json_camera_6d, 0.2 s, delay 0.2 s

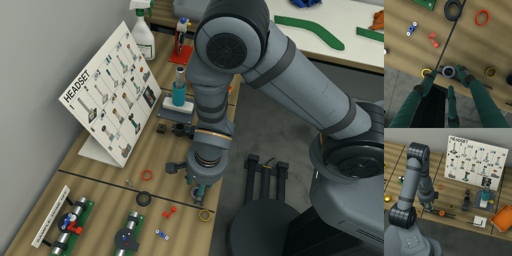R 22 183 781, -8 58 81, -80 -52 30, 59. Base. Camera 792, 8 -58 -81
{"arm": {"position": [0.022, 0.183, 0.781], "rotation": [-0.597, 0.621, -0.507, -0.798, -0.525, 0.297], "gripper": 0.059}, "base": [0.000, 0.000, 0.000]}

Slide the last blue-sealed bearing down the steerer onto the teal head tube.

{"arm": {"position": [0.020, 0.190, 0.794], "rotation": [-0.596, 0.620, -0.510, -0.799, -0.523, 0.298], "gripper": 0.053}, "base": [0.000, 0.000, 0.000]}
